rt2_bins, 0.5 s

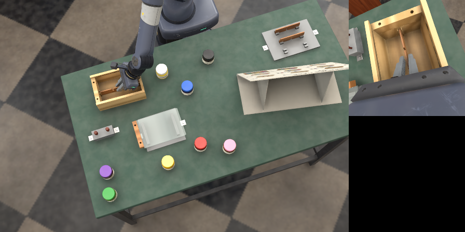R 376 -366 40, -2 -57 -82, -100 4 0, 12. Base. Camera 1132 -274 1652, -33 6 -94, 30 95 -5

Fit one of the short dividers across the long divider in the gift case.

0 128 128 155 128 128 128 228 128 128 128
